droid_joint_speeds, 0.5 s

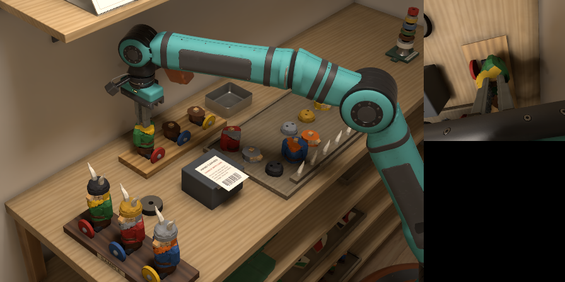R joints -31 26 65 -1 89 114, 793 438 125, 1 -1 -100, 99 12 0, 11. Base. Camera -241 1190 1043, 57 -55 -61, -68 -73 3

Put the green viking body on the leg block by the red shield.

[0.00, 0.00, 0.02, 0.00, -0.02, 0.00, 1.00, 0.000, 0.000, 0.000]
